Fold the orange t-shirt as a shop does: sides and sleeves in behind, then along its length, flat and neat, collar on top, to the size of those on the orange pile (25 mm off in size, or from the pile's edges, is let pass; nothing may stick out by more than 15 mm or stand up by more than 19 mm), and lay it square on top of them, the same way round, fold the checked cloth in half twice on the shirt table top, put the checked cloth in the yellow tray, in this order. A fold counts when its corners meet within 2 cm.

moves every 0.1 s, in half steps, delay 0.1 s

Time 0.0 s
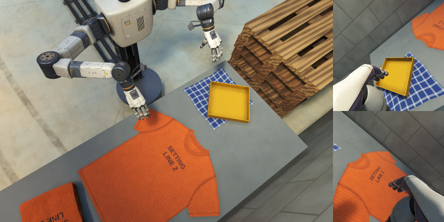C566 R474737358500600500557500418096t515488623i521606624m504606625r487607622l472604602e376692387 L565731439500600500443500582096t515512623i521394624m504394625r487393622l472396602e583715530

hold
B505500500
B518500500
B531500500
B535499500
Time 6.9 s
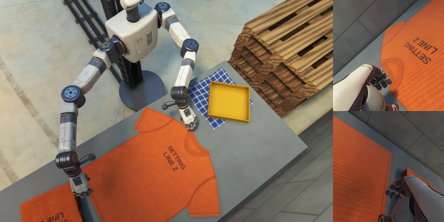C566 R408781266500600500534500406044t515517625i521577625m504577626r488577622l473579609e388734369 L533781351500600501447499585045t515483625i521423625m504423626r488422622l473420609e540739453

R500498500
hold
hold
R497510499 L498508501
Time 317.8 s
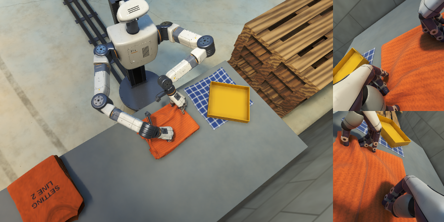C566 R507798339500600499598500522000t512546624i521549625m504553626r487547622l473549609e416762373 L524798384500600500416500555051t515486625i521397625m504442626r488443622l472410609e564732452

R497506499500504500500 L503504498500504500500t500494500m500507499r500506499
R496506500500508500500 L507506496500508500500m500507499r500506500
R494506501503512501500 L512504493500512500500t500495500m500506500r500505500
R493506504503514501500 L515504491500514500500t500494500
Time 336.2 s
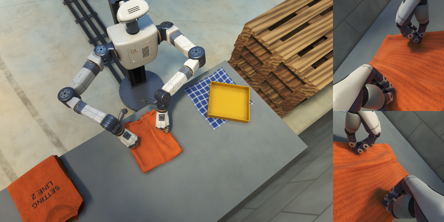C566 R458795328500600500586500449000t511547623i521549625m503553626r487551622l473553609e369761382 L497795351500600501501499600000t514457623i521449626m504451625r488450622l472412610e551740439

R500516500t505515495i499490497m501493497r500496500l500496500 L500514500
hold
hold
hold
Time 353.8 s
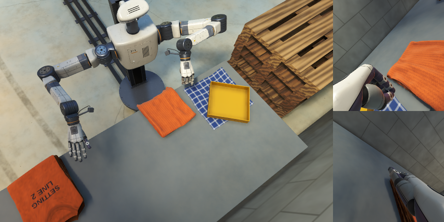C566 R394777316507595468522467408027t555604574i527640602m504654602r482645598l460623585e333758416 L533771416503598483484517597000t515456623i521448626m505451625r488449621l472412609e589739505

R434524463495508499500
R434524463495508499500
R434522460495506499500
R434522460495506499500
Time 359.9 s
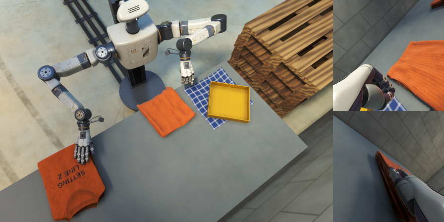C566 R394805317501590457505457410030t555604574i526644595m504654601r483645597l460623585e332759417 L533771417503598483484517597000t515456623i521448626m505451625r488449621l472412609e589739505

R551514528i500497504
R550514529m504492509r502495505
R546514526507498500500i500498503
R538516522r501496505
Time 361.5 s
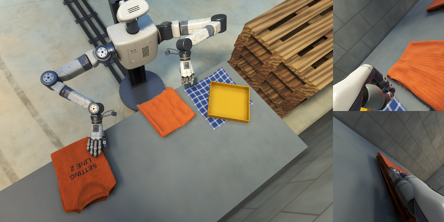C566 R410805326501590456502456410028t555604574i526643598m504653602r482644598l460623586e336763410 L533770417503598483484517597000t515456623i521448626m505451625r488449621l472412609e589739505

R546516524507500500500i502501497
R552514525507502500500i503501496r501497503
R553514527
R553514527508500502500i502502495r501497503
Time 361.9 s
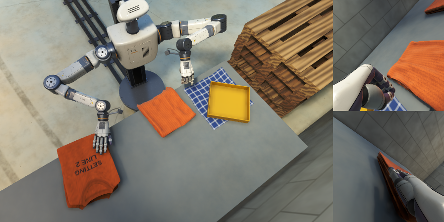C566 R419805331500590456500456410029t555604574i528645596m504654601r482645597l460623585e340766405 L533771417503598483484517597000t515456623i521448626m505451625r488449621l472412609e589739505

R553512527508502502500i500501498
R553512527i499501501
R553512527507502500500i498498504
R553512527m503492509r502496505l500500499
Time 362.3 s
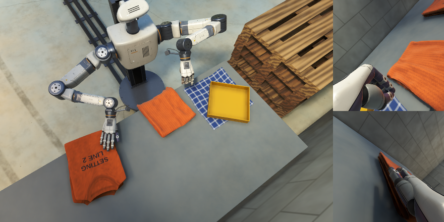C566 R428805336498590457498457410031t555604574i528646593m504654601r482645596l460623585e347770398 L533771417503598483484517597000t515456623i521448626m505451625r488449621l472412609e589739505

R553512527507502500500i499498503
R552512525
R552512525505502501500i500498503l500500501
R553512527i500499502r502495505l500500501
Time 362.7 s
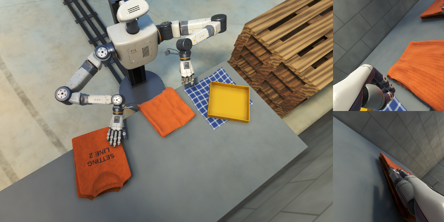C566 R438805340498590457495457410030t555604574i527645595m504654601r482646597l460623584e356775391 L533770417503598483484517597000t515456623i521448626m505451625r488449621l472412609e589739505

R553512527507502500500i500499501r502495505
R551512528m504492509
R551514528508502502500i500498502
R553514527506502503500i500498502m503492508
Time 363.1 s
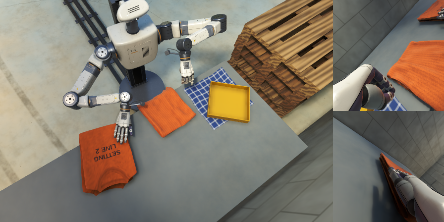C566 R448805346497590457492457410029t555604574i527644597m504654602r482645597l460623585e367779385 L533770417503598483484517597000t515456623i521448626m505451625r488449621l472412609e589739505

R553514527i500499501
R549514524507500500500i500498502r501496505
R543512521508500502500i500498501r501496505
R533512517508500502500i501499500m503492508
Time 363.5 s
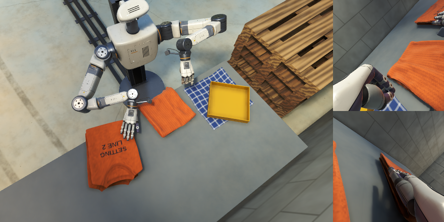C566 R457805350495590457490456411029t555604574i526643597m504653602r482645598l460623585e379783381 L533770417503598483484517597000t515456623i521448626m505451625r488449621l472412609e589739505

R526514513i502499499
R519514509i502499499r502496504
Ri502500498
Ri503501497
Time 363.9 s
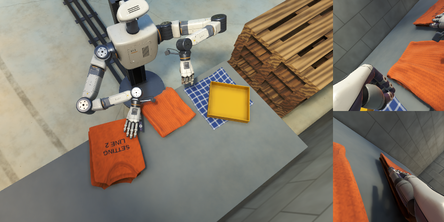C566 R461805353494590457489456411029t555604574i526643597m504653602r482645598l460623585e386784379 L533770417503598483484517597000t515456623i521448626m505451625r488449621l472412609e589739505

Ri503502496
Ri503502495
Ri502503494
R504506500507498500500i502502495
R504496500i501503493e501482495
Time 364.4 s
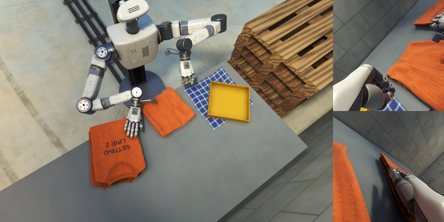C566 R461805353494590457489457411030t555604574i528645595m505654601r483645597l460623585e386785379 L533770417503598483484517597000t515456623i521448626m505451625r488449621l472412609e589739505

R503480501507496500500i500502497e496476493
R502466503504492500500i499500500m502493507r501497503e494470494
R504452507500484500500i498497505r501500501e486472496
R502440508495476499500m500500499r499503497
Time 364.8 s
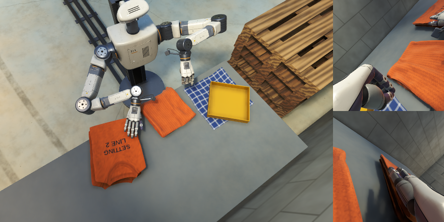C566 R462800353496591458492458410027t555604574i528647592m507647609r484641602l460623585e386781378 L533771416503599483484517597000t515456623i521448626m505451625r488449621l472412609e589739505

R502440511494472497500i499497503m498506494r499503496
R502444511494470497500m498507493r499501498
R502450511492470498500m498505495r500499500
R502450511492472498500r499503496
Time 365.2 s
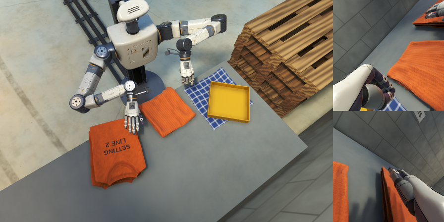C566 R463788355505589454509454412028t555604574i527643597m505652603r483642602l460623585e380775379 L533771416503598483484517597000t515456623i521448626m505451625r488449621l472412609e589739505

R503452512491472496500
R503452512491470496500
R502456511494472497500e457474518
R501460509494476497500
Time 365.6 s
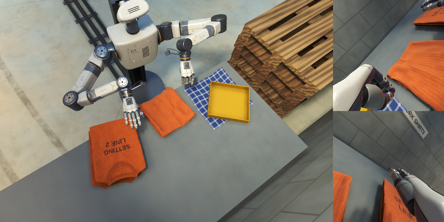C566 R464778357517585451526448419028t555604574i527643596m504653602r483642602l460623585e371771381 L533771416503598483484517597000t515456623i521448626m505451625r488449621l472412609e589739505

R501470506496482498500
R500478504496486498500
R499486503
hold
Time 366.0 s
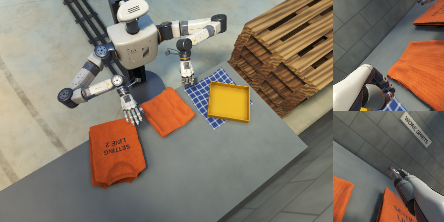C566 R464772359524584451535445424028t555604574i527643596m504653602r482642602l460623585e365768384 L533771416503599483484517597000t515456623i521448626m505451625r488449621l472412609e589739505

hold
Rr500504496
Rt505497502i500498503
Rt520479513i498490511m500493507r500502497
Rt521451531i496476521m500478517r502490510l502496504
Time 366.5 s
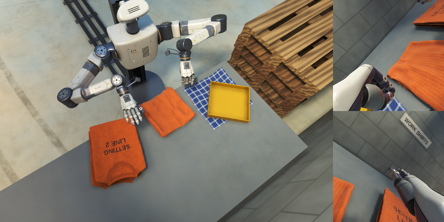C566 R464772359524584451535445424029t556604574i527643597m504653602r482644599l460623585e364767385 L533771416503599483484517597000t515456623i521448626m505451625r488449621l472412609e589739505

Rt498423545i495467524m500462521r503480516l506491510
Rt455408540i496475516m500467514r504470520l510484515
Rt441426522i498487507m500476507r503477513l509488511
Ri499493503m500488502l505493506
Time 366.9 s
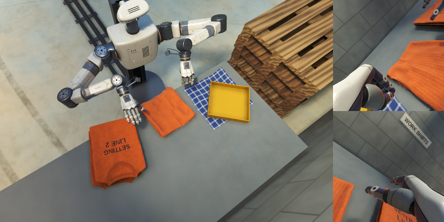C566 R464772359524584451535445424068t563532619i522613621m504618623r485626614l466615594e364767385 L533771416503599483484517597000t515456623i521448626m505451625r488449621l472412609e589739505

Rt480483498r501490503l503495503
Rt492494498
B497499500
B488498500
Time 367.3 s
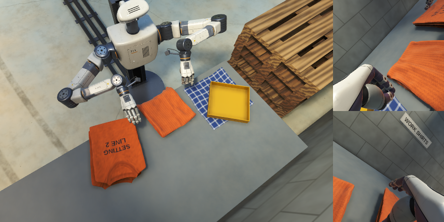C566 R464772359524584451535445424096t518490624i521606624m504607625r487608621l471603603e364767385 L533771416503599483484517597000t515456623i521448626m505451625r488449621l472412609e589739505

B475497500
R499496505 B463496499
B454495499
B446493499
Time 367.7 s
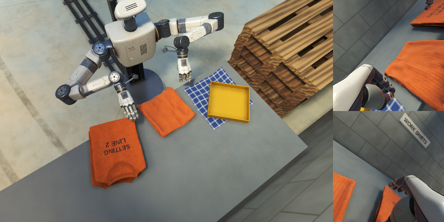C566 R459772366524584451535445424096t515488623i521606624m504607625r487607621l473601604e359767392 L528771424503599483484517597000t515456623i521448626m505451625r488449621l472412609e584739512

B440492500
B436493499
B436493499
B437492499
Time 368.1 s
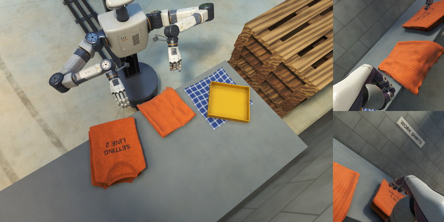C566 R444772388524584451534445424096t515488623i521606624m504607625r487607621l473601604e345767414 L513771445503599483484517597000t515456623i521448626m505451625r488449621l472412609e570739533

B442492499
B450494499
B457495500
B467496500
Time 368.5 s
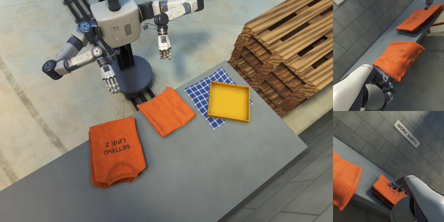C566 R429772409524583450534445424096t515488623i521606624m504607625r487607621l473601604e330767435 L498770466503598483485517597000t515456623i521448626m505451625r488449621l472412609e556739554

B479497500
L501502497 B491499500
hold
hold
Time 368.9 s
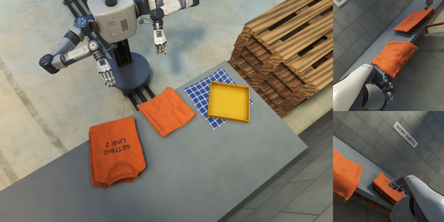C566 R423771418524583450534445424096t515488623i521606624m504607625r487607621l473601604e324767444 L493770475503598483485518597000t515456623i521448626m505451625r488449621l472412609e550739563

hold
hold
hold
hold
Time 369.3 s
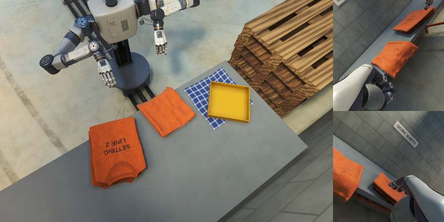C566 R424772417524584451534445424096t515488623i521606624m504607625r487607621l473601604e325767443 L493771474503599483485517597000t515456623i521448626m505451625r488449621l472412609e550739562

hold
R500506500 L500506500
R500516500e500516500 L500516500e500516500
R500528500e500530500 L500528500e500530500
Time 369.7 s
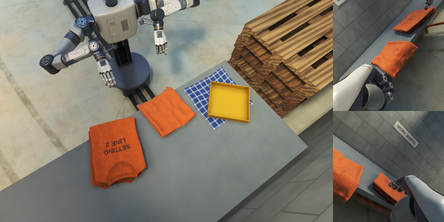C566 R424772417524584451534445424096t515488623i521606624m504607625r487607621l473601604e325768444 L493771475503598483485517597000t515456623i521448626m505451625r488449621l472412609e550739563

R500540500e500540500 L500540500e500540500
R500548500e498544501 L500548500e500544500
R500554500e498548501 L500554500e500548500
R500552500e498550501 L500552500e500550500
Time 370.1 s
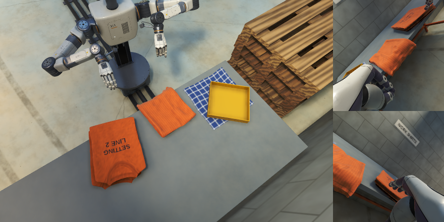C566 R424780417524584451534445424096t515488623i521606624m504607625r487607621l473601604e324775444 L493779475503598483485517597000t515456623i521448626m505451625r488449621l472412609e550746563

R500548500e500548500 L500550500e500548500
R500546500e500546500 L500546500e500548500
R500546500e500546500 L500546500e500546500
R500546500e500546500 L500544500e500546500
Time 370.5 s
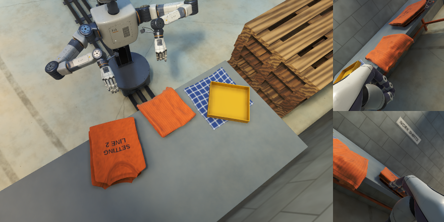C566 R424790417524584451534445424096t515488623i521606624m504607625r487607621l473601604e324785444 L493789475503598483485517597000t515456623i521448626m505451625r488449621l472412609e550756563

R500548500e500548500 L500548500e500548500
R500548500e500548500 L500548500e500548500
R500548500e500548500 L500548500e500548500
R500548500e500548500 L500548500e500548500
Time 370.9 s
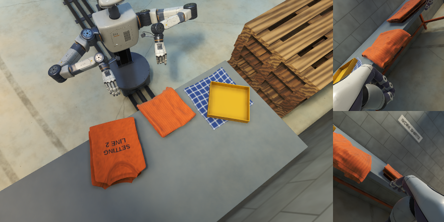C566 R424800417524584451534445424096t515488623i521606624m504607625r487607621l473601604e324795444 L493799475503598483485517597000t515456623i521448626m505451625r488449621l472412609e550766563

R500546500e500548500 L500546500e500548500
R500546500e500548500 L500546500e500546500
R500546500e500546500 L500546500e500546500
R500542500e500544500 L500544500e500544500
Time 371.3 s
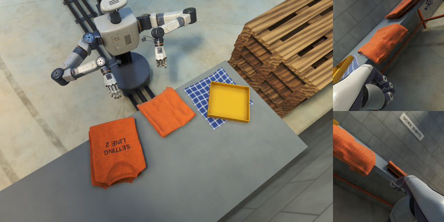C566 R424810417524584451534445424096t515488623i521606624m504607625r487607621l473601604e324804444 L493808475503598483485517597000t515456623i521448626m505451625r488449621l472412609e550776563

R500532500e502538499 L500534500e500538500
R500522500e503528498 L500520500e498528501
L500508500
hold
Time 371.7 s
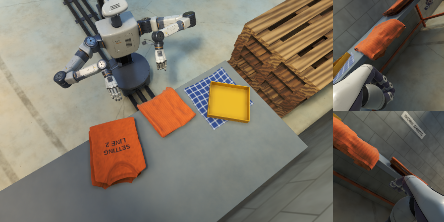C566 R424817417524584451534445424096t515488623i521606624m504607625r487607621l473601604e324812444 L493816475503599483485517597000t515456623i521448626m505451625r488449621l472412609e550783563

hold
hold
hold
Rt500501500i500499500m500498500r500498500l499501500
R504500500500496500500t500504501i500498501r500495500l499500500 L501500495496498500500t501494498i499504498m499497500r499494502l500497499
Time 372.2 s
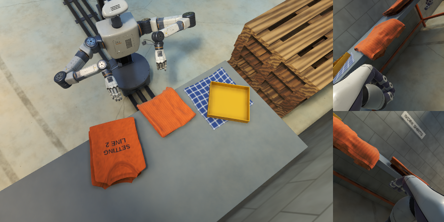C566 R424817417524584451534445424096t515488623i521606624m504607625r487607621l473601604e325812443 L493816475503599483485517597000t515456623i521448626m505451625r488449621l472412609e550784563

R511498498497492499500t500518504i500490503m500492501r500496500 L502500487492498498500t500519504i501483503m499476504r498479504l500494498
R516498495496488498500t500502501i500497501m500497500 L502500480486496496500t500541504i501461502m499457503r498459502l500490496
R520498495496484498500 L504500475481492495500t499547502i501458501m500457501r499460500
R526498494496480498500 L506500466475490494500t500538498i499471498
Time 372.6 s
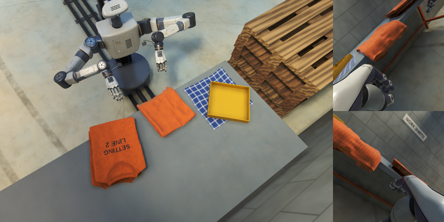C566 R426816417527583451538444426086t515499626i521599626m505601626r487602621l472601604e324813444 L494815472504597478483523596024t515470626i522433629m503430628r486430625l472406608e550784562

R531496493495476496500 L507500461472490491500i499483497m501484497r501490498l500496498
R533496492492474495500 L505500458470490492500r501492498
R533496492492474495500 L505500458468490493500r501494498
R531498493490478492500 L505502462467490492500
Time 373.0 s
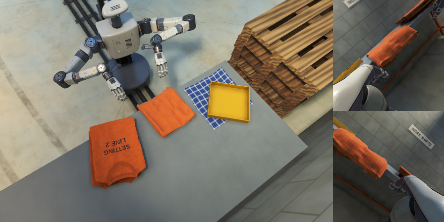C566 R432816416536580453547441435093t515492624i521599626m505602625r487602621l472601604e323814445 L495815464511591461478541589093t515508624i521400626m504399626r487403623l472400605e550786557

R528500493487484489500 L507504468467492492500
R524502493485488486500 L503504473469494491500e499520475
R521504492484490484500 L504506475468494489500e498522473
R518506492483492482500 L505506476468494489500
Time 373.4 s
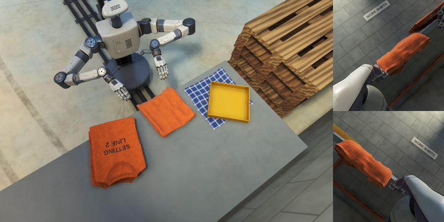C566 R439815414547574451551432447093t515492624i521599626m505602625r487602621l472601604e322817446 L497815456519579442477561576095t515508624i521399626m504398625r487398622l472399604e550791552

R517508493481494483500 L504508479468494489500
R517508493480494482500 L504510479468496489500
R517508493479496480500 L502510480468496489500
R517510493479498480500 L504510479468496489500
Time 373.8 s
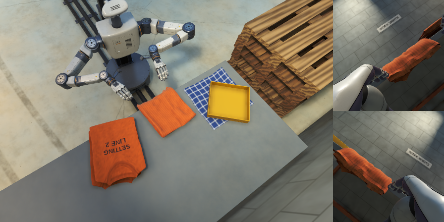C566 R442816412558561445544420459093t515492624i521599626m505602625r487602621l472601604e322824447 L498816451527563427480578559095t515508624i521399626m504398625r487398622l472399604e550797546

R517510493480498477500e513552511 L505508481468496489500e494532474
R514510492479498476500e514558515 L504510484468498489500e493530476
R509510492477500477500 L504510486468498489500
R509510492477502477500 L502512487468498489500
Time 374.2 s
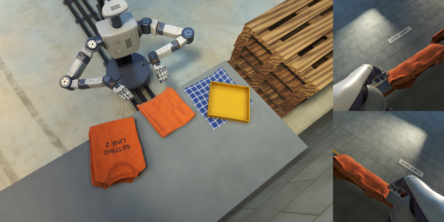C566 R446817411567542439531409472093t515492624i521599626m505602625r487602621l472601604e324834450 L499817447534542416485591540095t515508624i521399626m504398625r487398622l472399604e549804542

R509510492476502475500 L503510489469498486500
R511512491476502475500 L505510488469498486500
R509512492476502475500 L504510486470498488500e487526475
R509510492476502475500 L504512486468498489500e486526473
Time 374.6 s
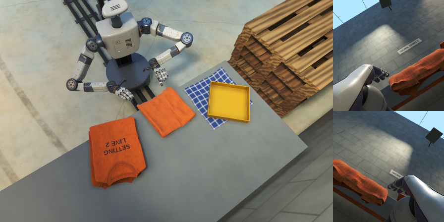C566 R448818409572520433515402487093t515492624i521599626m505602625r487602621l472601604e329850455 L500818444538520409493598519095t515508624i521399626m504398625r487398622l472399604e547812538

R509510492476502475500 L504510486467500487500e484526472
R511510491476502475500 L505512488469500486500e486524476
R512510493477502477500 L505510488470498488500
R509508492476500475500 L505510488470498488500
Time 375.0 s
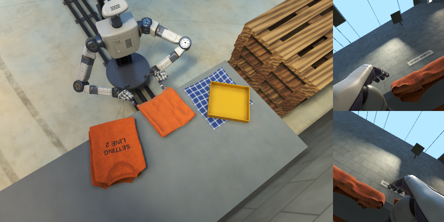C566 R450819407572496431498400503093t515492624i521599626m505602625r487602621l472601604e337860460 L501819442539496408502600496095t515508624i521399626m504398625r487398622l472399604e544817532

R509508492476500475500 L505508488470498488500e483532480
R509508492476500475500 L505508488469500486500e481542483
R511508491477500477500 L505508488467500487500e478552487
R511508491477500477500 L506510487470500488500e476550486
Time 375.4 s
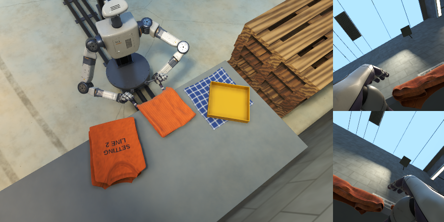C566 R452820406569472433480404520093t515492624i521599626m505602625r487602621l472601604e346862458 L501820440538472412511596474095t515508624i521399626m504398625r487398622l472399604e541824528

R511508491477502477500 L506510487470500488500e475546485
R511508491477502477500 L506508487470500488500e474542483
R508506490477500477500 L505508488470500488500e471542482
R507504491481500479500 L504506491472500488500e470538485
